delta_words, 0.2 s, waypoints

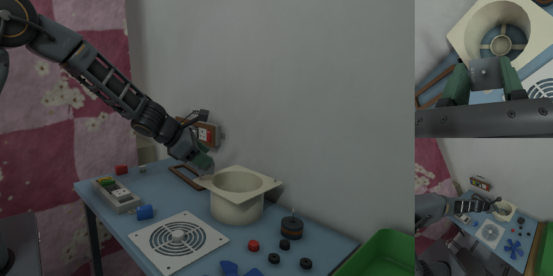R -12 262 736, 72 64 28, 17 23 -96, 44. Base. Camera 1242, 0 27 96, 100 1 0

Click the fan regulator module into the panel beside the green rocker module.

R left 53 down 1 away 22 cw 6 close 10 B500500500
